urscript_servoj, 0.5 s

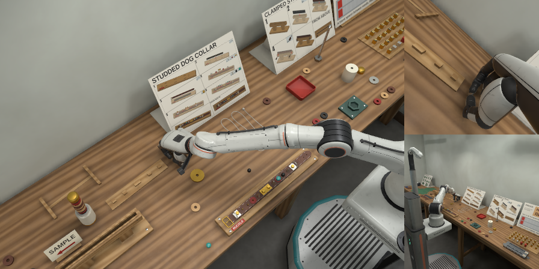R joints -40 65 48 -47 41 46, 765 522 2, 7 2 -100, 99 14 8, 0, tips 25 51 155, 26 79 156, 9 62 93, -14 58 83, -31 58 75. Torso joints 513. Base. Camera 135 929 1361, 40 -36 -85, -67 -74 0
servoj([-0.7063, 1.1333, 0.8377, -0.8210, 0.7218, 0.7991])
rq_move(255)
set_thumb([0.025, 0.051, 0.155])
set_index([0.026, 0.079, 0.156])
set_middle([0.009, 0.062, 0.093])
set_ring([-0.014, 0.058, 0.083])
set_little([-0.031, 0.058, 0.075])
set_torso([0.513])
set_base([0.000, 0.000, 0.0000])

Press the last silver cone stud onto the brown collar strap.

servoj([-0.7059, 1.0956, 0.8455, -0.8048, 0.7498, 0.7614])
set_thumb([0.025, 0.058, 0.152])
set_index([0.027, 0.073, 0.154])
set_middle([0.009, 0.064, 0.089])
set_ring([-0.015, 0.060, 0.080])
set_little([-0.030, 0.059, 0.073])
